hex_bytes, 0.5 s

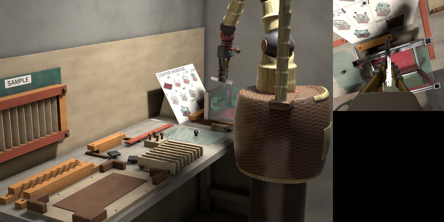R 309 475 2578, -6 100 2, 72 3 69, 13. Base. Camera 1556, 0 25 97, 100 1 0

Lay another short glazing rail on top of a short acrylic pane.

72ADE78158097EE59EFFD800800800
